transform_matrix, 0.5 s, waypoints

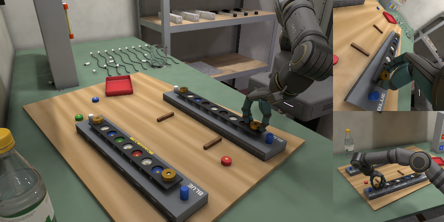R 472 247 72, 0 0 -100, 1 -100 0, 34, tips 12 16 105, 17 62 106, 3 62 105. Base. Camera 912 654 411, -38 -80 -47, -90 44 -3
matrix: 1.000 0.009 0.003 0.472 0.009 -1.000 0.002 0.247 0.003 -0.002 -1.000 0.072; gripper: 0.034; thumb: 0.012 0.016 0.105; index: 0.017 0.062 0.106; middle: 0.003 0.062 0.105
base: 0.000 0.000 0.000

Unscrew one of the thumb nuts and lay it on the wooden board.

matrix: 0.997 0.072 0.002 0.472 0.072 -0.997 0.000 0.249 0.002 0.000 -1.000 0.071; gripper: 0.022; thumb: 0.012 0.021 0.105; index: 0.017 0.054 0.106; middle: 0.003 0.058 0.105
